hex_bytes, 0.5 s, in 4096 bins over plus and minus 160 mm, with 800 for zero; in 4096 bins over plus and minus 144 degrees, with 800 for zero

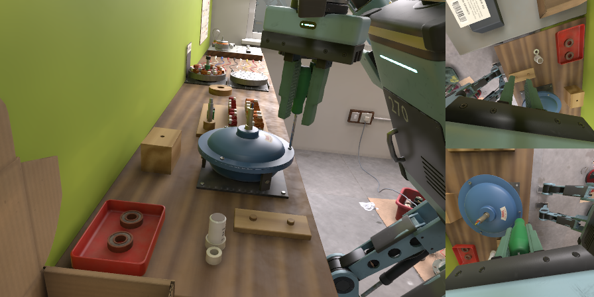R 186 176 713, 0 100 -1, 98 0 20, 27. L 109 129 416, -1 100 1, -84 -1 55, 22. Base. Camera 387, 4 42 91, 100 -9 0

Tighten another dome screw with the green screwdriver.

7F180C6F37FD8005C9FFF800800800800800800CD8800800800
